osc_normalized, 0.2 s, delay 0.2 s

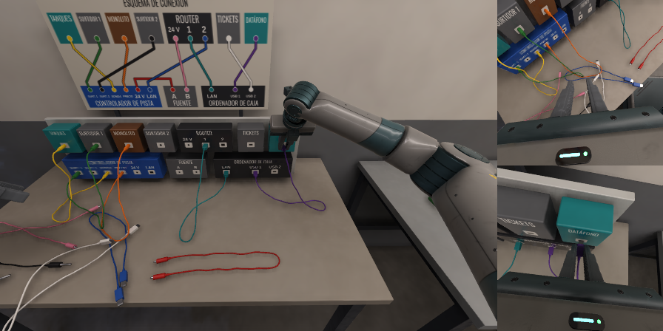R 793 -129 201, 55 1 -83, 1 -100 0, 16. L 500 551 245, 47 -33 -82, -57 -82 0, 30. Base. Head 0 36. Camera 140 1 589, 81 0 -59, 0 -100 0

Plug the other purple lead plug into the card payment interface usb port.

[0.033, 0.002, 0.003, 0.000, 0.000, 0.000, 1.00, 0.000, 0.000, 0.000, 0.000, 0.000, 0.000, 0.54, 0.000, 0.000, 0.000, 0.000, 0.000]
